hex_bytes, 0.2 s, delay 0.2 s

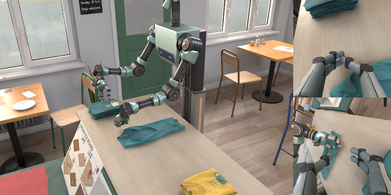R -318 839 1739, 29 69 -66, -69 64 36, 40, tips 0 -29 146, 12 28 147, -12 28 147. L -219 979 1619, -26 79 55, 96 16 23, 0, tips 0 2 142, 12 -3 145, -12 -3 144. Base. Camera 1035, -2 43 90, 100 4 0

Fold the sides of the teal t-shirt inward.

800800800800800800AE28008008008008008008008008007F083C78783E771742BE08008008008007DF8008007BF7FE800800800
